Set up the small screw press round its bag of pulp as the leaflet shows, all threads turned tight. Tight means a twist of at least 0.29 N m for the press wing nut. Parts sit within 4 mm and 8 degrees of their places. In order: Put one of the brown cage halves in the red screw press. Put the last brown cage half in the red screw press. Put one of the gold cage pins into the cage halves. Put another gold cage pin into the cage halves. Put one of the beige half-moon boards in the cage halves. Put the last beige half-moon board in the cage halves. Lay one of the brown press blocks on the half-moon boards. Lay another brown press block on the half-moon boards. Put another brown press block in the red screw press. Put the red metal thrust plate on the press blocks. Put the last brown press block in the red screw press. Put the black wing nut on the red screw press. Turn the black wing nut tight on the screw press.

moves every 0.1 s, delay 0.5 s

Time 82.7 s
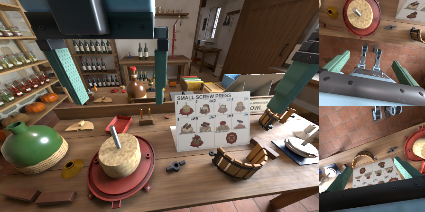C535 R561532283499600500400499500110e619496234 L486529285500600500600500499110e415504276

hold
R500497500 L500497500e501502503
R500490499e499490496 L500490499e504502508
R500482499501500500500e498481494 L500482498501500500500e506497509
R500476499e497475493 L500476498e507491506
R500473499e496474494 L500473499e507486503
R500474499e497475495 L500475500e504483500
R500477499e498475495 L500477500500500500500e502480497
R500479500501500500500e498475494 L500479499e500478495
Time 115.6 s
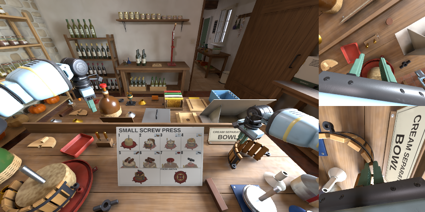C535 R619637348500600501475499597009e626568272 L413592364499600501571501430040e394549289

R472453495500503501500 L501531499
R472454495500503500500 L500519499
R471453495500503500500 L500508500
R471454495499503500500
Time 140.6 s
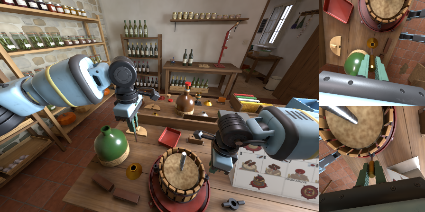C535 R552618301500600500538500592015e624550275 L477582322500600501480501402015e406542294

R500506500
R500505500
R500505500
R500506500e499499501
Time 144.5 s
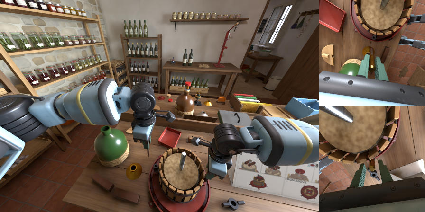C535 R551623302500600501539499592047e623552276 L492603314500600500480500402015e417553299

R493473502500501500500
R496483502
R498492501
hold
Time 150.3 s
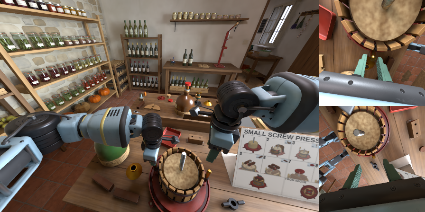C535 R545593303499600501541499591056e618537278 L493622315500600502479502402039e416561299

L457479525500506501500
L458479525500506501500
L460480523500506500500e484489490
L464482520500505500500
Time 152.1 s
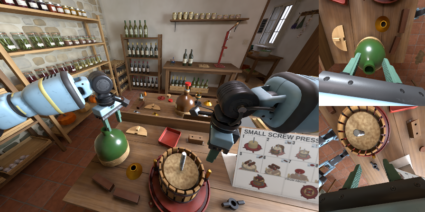C535 R545593303499600501541500591056e618538278 L448597341500600501457501410056e391550288

B503518509
B503520510
B503522510
B503525511
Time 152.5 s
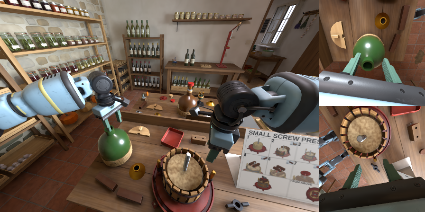C535 R545593303499600501541499591056e617538278 L448597341500600501457501410056e390550288

B503527513
B503528514
B504529514
B504531515
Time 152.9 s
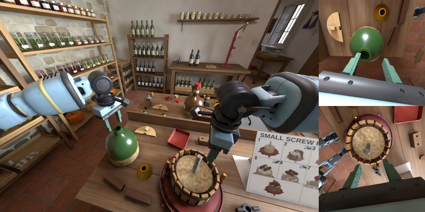C535 R545593303499600501541500591056e617538278 L448597341500600501457501410056e390550288

B504533516
B505535516
B505536517
B504536518
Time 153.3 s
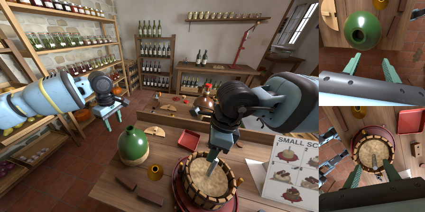C535 R545593303499600501541499591056e616538279 L448597341500600501457501410056e390550288

B504537518
B505538518
B505539518
B505540519
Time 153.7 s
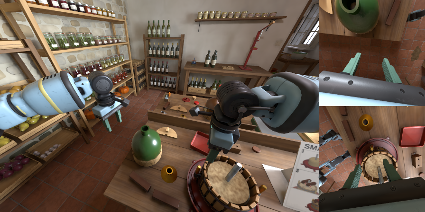C535 R545593303499600501541499591056e616538279 L448597341500600501457501410056e389550288

B505540519
B505540519
B505540519
B505540519
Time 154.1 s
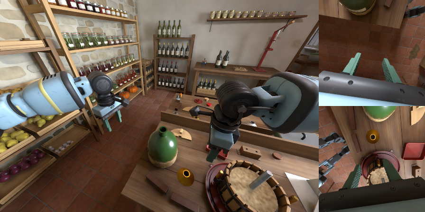C535 R545593303499600501541499591056e615538279 L448597341500600501457501410056e389550288

B505540519
B505540519
B505539519
B505539518
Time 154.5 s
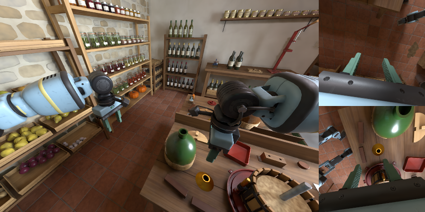C535 R545593303499600501541499591056e616537279 L448597341500600501457501410056e389550288

B505538518
B504536518
B504535517
B504534516
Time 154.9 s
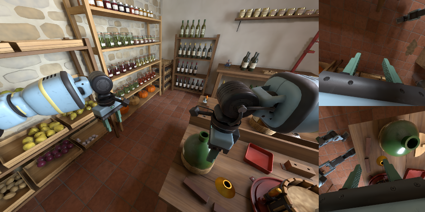C535 R545593303499600501541500591056e616537279 L448597341500600501457501410056e389550288

B504533515
R500500500 B504532515
B504530515
B504528514
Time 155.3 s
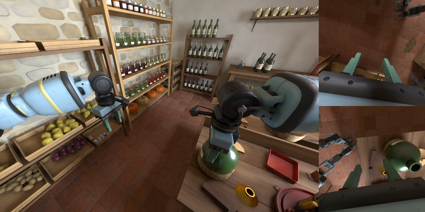C535 R545593303499600501541500591056e616537278 L448598341500600501457501410056e389550288

B504526512
B503524511
B503522511
B503520510
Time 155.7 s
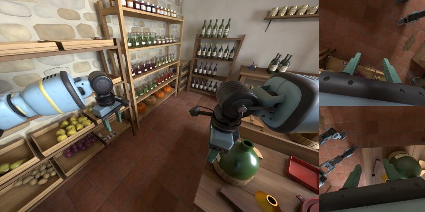C535 R545593303499600501541499591056e616537279 L448597341500600501457501410056e390550288

B502518509
B502516507
B502514506
B501511505
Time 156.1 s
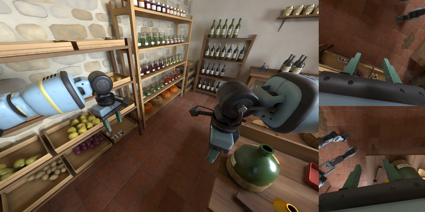C535 R545593303499600501541500591056e617537278 L448597341500600501457501410056e390550288

B501509504
B501506503
B501504502
hold
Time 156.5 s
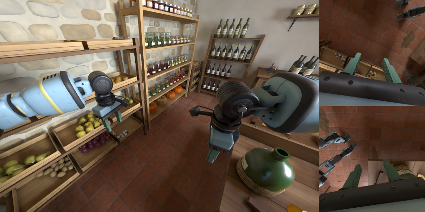C535 R545593303499600501541499591056e618537278 L448597341500600501457501410056e391550288

B502501497
B506502492
B512505486
B517507481
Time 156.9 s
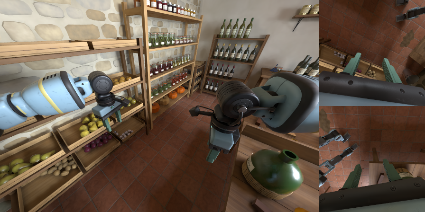C535 R545593303499600501541499591056e618537278 L448597341500600501457501410056e392550288

B522508475
B526510469
B531511463
B535513458
